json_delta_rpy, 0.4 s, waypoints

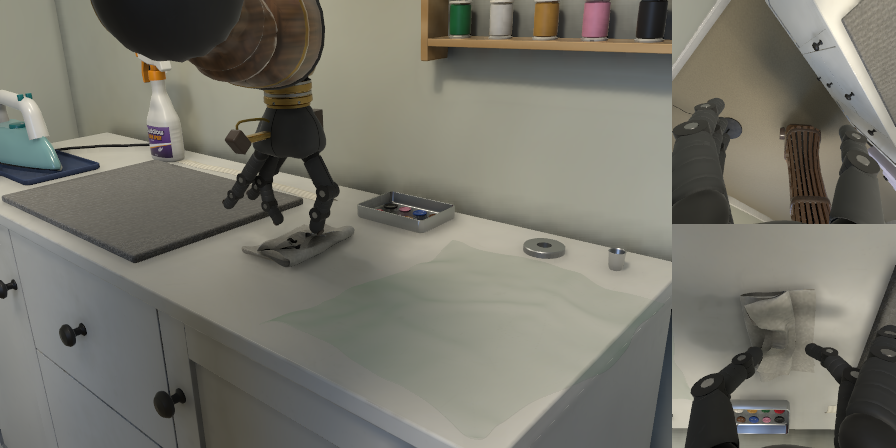R 600 -393 41, 0 0 -100, 64 77 0, 49, tips 0 -35 145, 23 101 131, 0 33 147, -23 101 131. L 699 236 230, 0 0 -100, 0 -100 0, 126, tips 0 76 145, 23 -74 147, 0 -74 147, -23 -74 147. Camera -188 -430 314, 94 -2 -34, -3 -100 -4

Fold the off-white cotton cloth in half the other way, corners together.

{"right": {"position": {"x": -2.2, "y": -1.1, "z": 0.1}, "grip": 0.40, "thumb": {"thumb_x": 0.0, "thumb_y": 0.4, "thumb_z": 0.3}, "index": {"index_x": 0.0, "index_y": 2.0, "index_z": -1.3}, "middle": {"middle_x": 0.0, "middle_y": 0.1, "middle_z": -0.1}, "ring": {"ring_x": 0.0, "ring_y": 2.2, "ring_z": -2.2}}, "left": {"position": {"x": -1.1, "y": -1.3, "z": 0.2}}}
